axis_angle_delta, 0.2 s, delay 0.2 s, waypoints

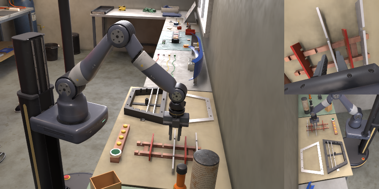R 560 72 851, 0 -1 -100, 96 29 0, 25. Camera 864 -977 1579, -37 82 -43, 91 42 2

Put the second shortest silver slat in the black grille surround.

position: 0.2 0.1 -3.2; rotation: 0.72 0.70 -0.01 0.5
